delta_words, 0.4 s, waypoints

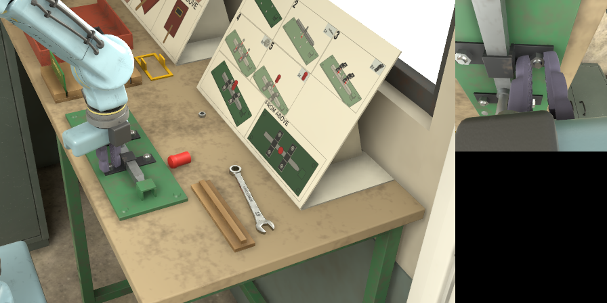R -183 721 934, 1 100 1, -75 1 -66, 12. Camera 1667, 1 60 80, 100 -2 0

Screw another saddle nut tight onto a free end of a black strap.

R right 1 near 4 cw 44 close 12
